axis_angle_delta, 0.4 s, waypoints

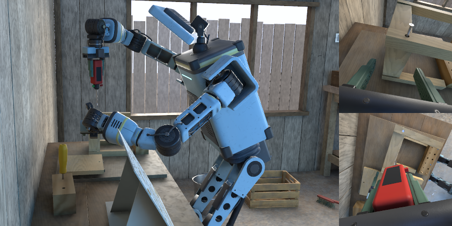R 553 -88 1181, -1 -2 -100, -87 -49 2, 42. L 570 22 934, -3 -87 -49, -100 5 -2, 74. Base. Camera 626 1808 1405, -21 -96 -21, -98 21 2

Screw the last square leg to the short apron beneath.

right position: 0.9 6.2 -0.1; rotation: 0.43 -0.90 -0.05 0.2; gripper: 3.0
left position: 0.0 0.0 0.0; rotation: 0.97 -0.20 -0.11 0.1
